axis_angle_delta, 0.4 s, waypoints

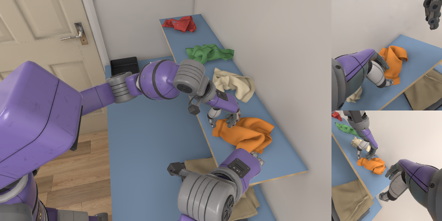R 585 -76 1195, 22 13 -97, 84 47 25, 55, tips 14 12 124, 21 82 125, 4 82 125, -13 82 121. L 636 104 1147, 4 -1 -100, -98 18 -5, 34, tips 15 -22 125, 21 -71 125, 4 -71 126, -12 -72 122. Base. Camera 384 -259 1700, 13 64 -76, 97 -23 -3

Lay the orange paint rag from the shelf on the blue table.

right position: 0.0 0.0 0.0; gripper: 5.5; thumb: 0.0 0.0 0.0; index: 0.0 0.0 0.0; ring: 0.0 0.0 0.0
left position: 0.8 -1.1 -2.8; rotation: 0.01 0.27 0.96 5.9; gripper: 3.4; thumb: 0.0 0.0 0.0; index: 0.0 0.0 0.0; middle: 0.0 0.0 0.0; ring: 0.0 0.0 0.0
